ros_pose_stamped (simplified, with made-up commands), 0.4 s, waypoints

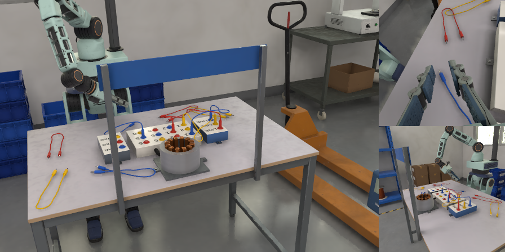R 353 67 938, -36 71 -61, 88 47 1, 30. Base. Camera 1983 -203 1546, -86 31 -41, 35 94 -3
pose: {position: {x: 0.3534, y: 0.0665, z: 0.9383}, orientation: {x: -0.460, y: -0.769, z: -0.234, w: 0.377}}
gripper: {position: 0.0299}
base: {forward: 0.0000, left: 0.0000, turn_left: 0.000}

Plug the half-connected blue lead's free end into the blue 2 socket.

pose: {position: {x: 0.3458, y: 0.0800, z: 0.8568}, orientation: {x: -0.362, y: -0.810, z: -0.188, w: 0.421}}
base: {forward: -0.0001, left: 0.0000, turn_left: 0.000}
